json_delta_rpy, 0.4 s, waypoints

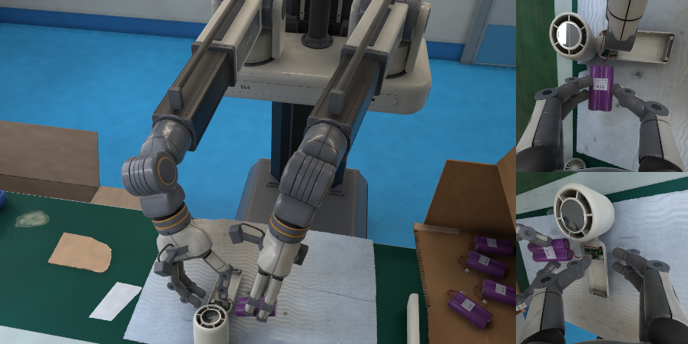R 731 -110 794, 24 37 -90, 3 -92 -38, 30, tips 0 -25 145, 12 23 147, -12 23 147. L 741 -21 814, 29 -25 -92, -95 -2 -30, 28, tips 0 22 145, 12 -21 146, -12 -25 146. Camera 1151 61 1503, -72 -14 -68, -18 98 -1

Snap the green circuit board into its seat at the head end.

{"right": {"position": {"x": -4.5, "y": 0.7, "z": -7.4}, "rotation": {"roll": -0.1, "pitch": 0.0, "yaw": 0.0}, "thumb": {"thumb_x": 0.0, "thumb_y": 1.2, "thumb_z": 0.0}, "index": {"index_x": 0.0, "index_y": -0.2, "index_z": 0.1}, "middle": {"middle_x": 0.0, "middle_y": 0.3, "middle_z": 0.1}}, "left": {"position": {"x": -6.9, "y": -0.5, "z": -3.8}, "rotation": {"roll": -0.2, "pitch": -7.3, "yaw": -0.2}, "grip": 0.10, "thumb": {"thumb_x": 0.0, "thumb_y": -11.8, "thumb_z": -4.0}, "index": {"index_x": 0.0, "index_y": 4.7, "index_z": -0.7}, "middle": {"middle_x": 0.0, "middle_y": 13.6, "middle_z": -4.5}}}
